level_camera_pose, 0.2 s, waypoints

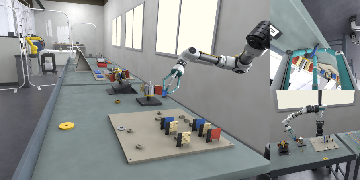R 212 295 1134, -48 71 -52, 74 1 -68, 23, tips 0 -18 200, 15 9 200, -15 9 199. Base. Camera 1179, 1 25 97, 100 -4 0
R553574533452571448574501432023t500500500i500500500m500500500 B500500500

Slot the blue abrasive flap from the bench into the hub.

R553574533452571448574501432012t500506500i495497500m503497501
